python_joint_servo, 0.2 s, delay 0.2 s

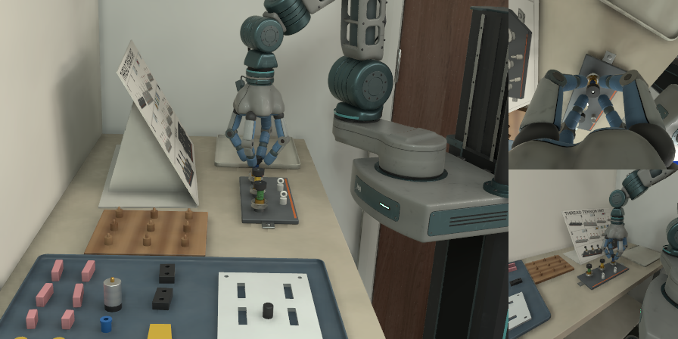R joints 70 -78 -5 133 -1 51 -132, 375 -120 74, 0 1 -100, -76 65 0, 34, tips 0 -27 157, 26 0 157, 0 27 157, -27 0 158. Torso joints 550. Base. Camera 872 1170 504, -34 -89 -32, -94 34 4
arm.servo_j([1.230, -1.358, -0.080, 2.323, -0.013, 0.896, -2.300])
arm.gripper.move(0.034)
arm.move_thumb(0.000, -0.027, 0.157)
arm.move_index(0.026, 0.000, 0.157)
arm.move_middle(0.000, 0.027, 0.157)
arm.move_ring(-0.027, 0.000, 0.158)
torso.move(0.550)
base.move(0.000, 0.000, 0.000)

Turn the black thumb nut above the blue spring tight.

arm.servo_j([1.239, -1.371, -0.074, 2.314, -0.012, 0.900, -2.892])
arm.gripper.move(0.035)
arm.move_ring(-0.026, 0.000, 0.158)
